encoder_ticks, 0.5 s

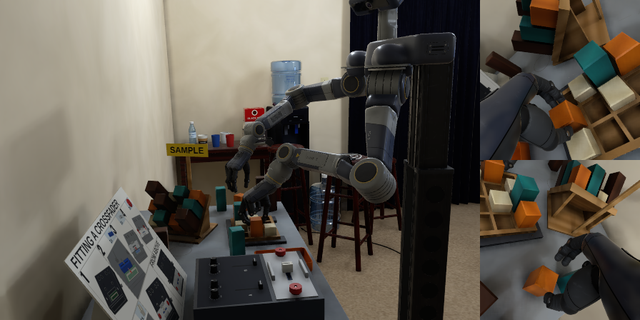R joints 39 78 -111 79 90 -31 -13, 547 -103 940, 0 0 -100, 63 78 0, 52, tips 15 13 124, 24 80 125, 7 80 125, -10 40 66, -22 40 59. L joints 62 42 -103 103 9 -71 60, 474 177 909, 0 0 -100, -99 -15 0, 32, tips 14 -24 124, 23 -71 125, 6 -71 125, -10 -43 56, -22 -42 51. Torso joints 696. Base. Camera 405 1406 1378, 9 -97 -21, -100 -8 -4
2489,2932,788,2943,3073,1696,1895,52,15,13,124,24,80,125,7,80,125,-10,40,66,-22,40,59,2751,2525,877,3217,2150,1242,2733,32,14,-24,124,23,-71,125,6,-71,125,-10,-43,56,-22,-42,51,696,0,0,2048

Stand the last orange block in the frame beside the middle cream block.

2479,2886,781,2903,3062,1714,1867,33,15,25,124,24,68,125,7,68,125,-10,40,66,-21,39,59,2750,2525,877,3215,2151,1243,2733,20,14,-22,124,23,-72,125,6,-72,125,-10,-43,56,-21,-42,51,696,0,0,2048
